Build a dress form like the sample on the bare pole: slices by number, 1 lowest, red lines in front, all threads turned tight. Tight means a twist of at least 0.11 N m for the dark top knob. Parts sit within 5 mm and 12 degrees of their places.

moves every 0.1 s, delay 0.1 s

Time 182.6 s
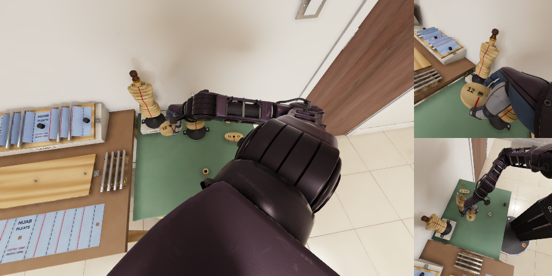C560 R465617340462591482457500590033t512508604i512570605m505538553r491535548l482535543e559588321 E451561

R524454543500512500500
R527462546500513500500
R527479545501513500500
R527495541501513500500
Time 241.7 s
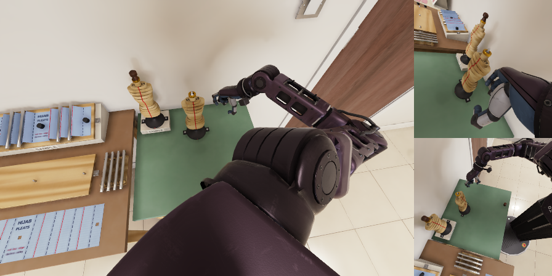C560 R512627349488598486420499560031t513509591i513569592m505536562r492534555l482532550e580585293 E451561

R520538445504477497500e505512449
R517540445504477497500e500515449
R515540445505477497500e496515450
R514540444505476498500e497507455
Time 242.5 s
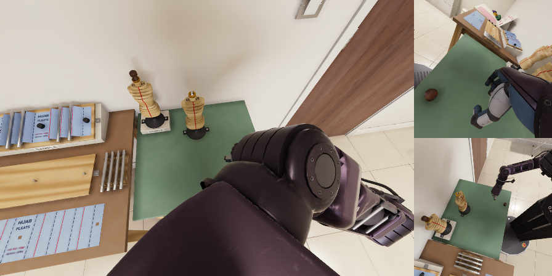C560 R525655310499600494400500507031t513509591i513569592m505536562r492534555l482532550e579592261 E451561

R508534450504478500500
R506526461503483500500
R504517473502488500500
R501508487501493500500
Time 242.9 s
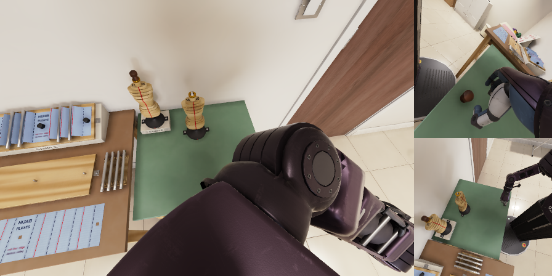C560 R528668292500600500402500480031t513509591i513569592m505536562r492534555l482532550e578590251 E451561

hold
hold
hold
hold
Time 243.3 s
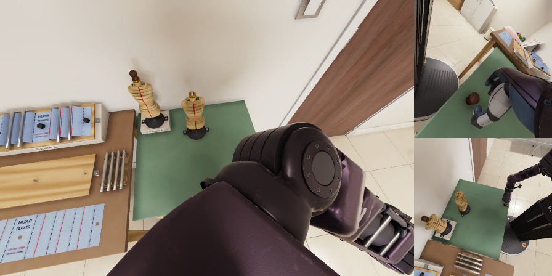C560 R528669291500600500403500477031t513509591i513569592m505536562r492534555l482532550e578590251 E451561

hold
hold
R498500501
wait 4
Rt500499503i500503504m500500504
Rt501494509i502509510m499503518
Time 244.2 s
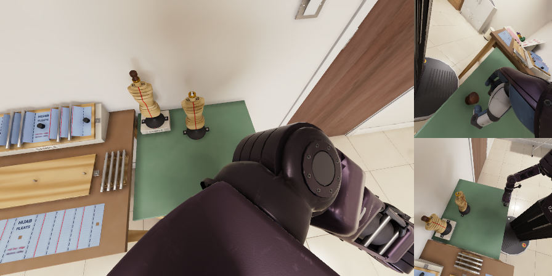C560 R528669291500600500403500477031t513509591i513569592m505536562r492534555l482532550e578590251 E451561

Rt501487512i502516512m499521536
Rt501483509i504516508m500541537
Rt501486504i505507503m501549524
Rt500493501i505503500
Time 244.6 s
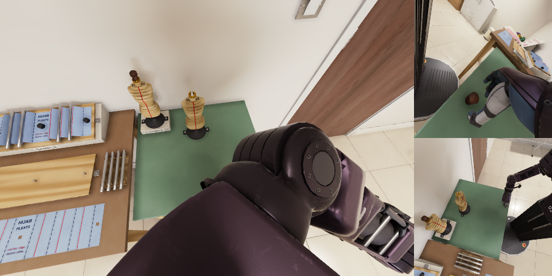C560 R528669291500600500403500477068t514495603i516588604m504562602r492534555l482532550e578590251 E451561

Rt499497500m501518501
hold
hold
R499503500t499507501i500490501m500491500
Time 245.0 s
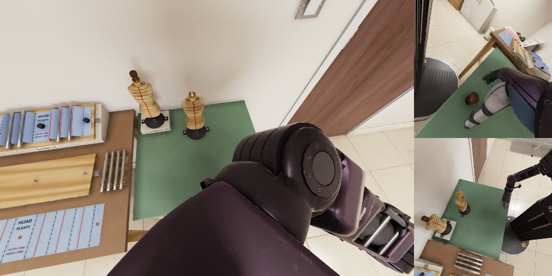C560 R528669291500600500403500477081t513490603i520589604m506589605r492534555l482532550e578590251 E451561

R499506500t499511501i500484501m500488500
R499507500t500514501m500488500
R499507499t500512500i500488500m500488500
R499507500t500511500i500488500m500488500
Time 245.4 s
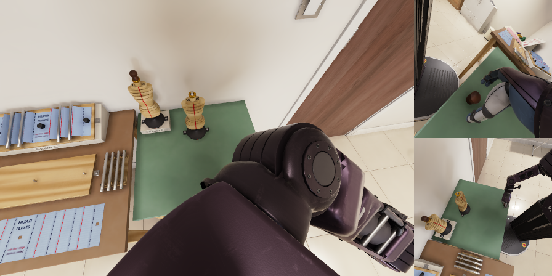C560 R528671291500600500403500477061t513502605i520574605m505577605r492534555l482532550e577591252 E451561

R499507500t500512500i500493500m500488500
R499507500t500505500i500495500m500495500
R498506500t500504500i500497500m500495500
R499504500t500503500
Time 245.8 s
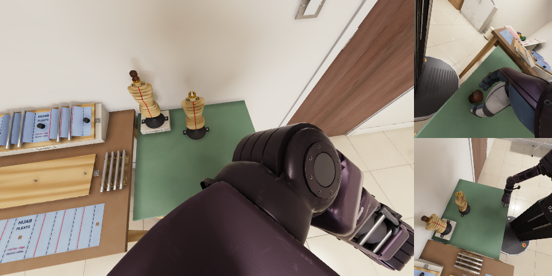C560 R528673291500600500403500477040t513513605i520565605m505565605r492534555l482532550e577593252 E451561

Rt500501500i500499500m500499500
R499500500t500505499i500497499m500498499
Rt500501500i500499500m500499500
Rt500506499i500497500m500497499
Rt500509500i500491500m500490500
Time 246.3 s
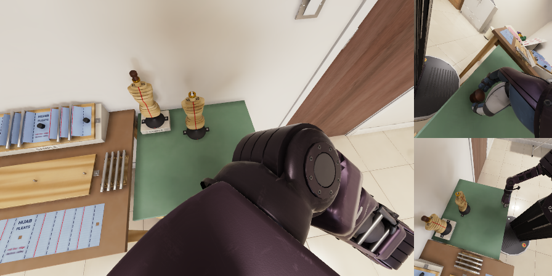C560 R528674291500600500403500477033t513516604i520561605m505562605r492534555l482532550e576593252 E451561

Rt500503500i500499500m500499500
Rt500507498i500497499m500497499r500500499l500501499
Rt501513496i499495498m500496498r500500497l501500498
R499496500t501514496i499492498m500493498
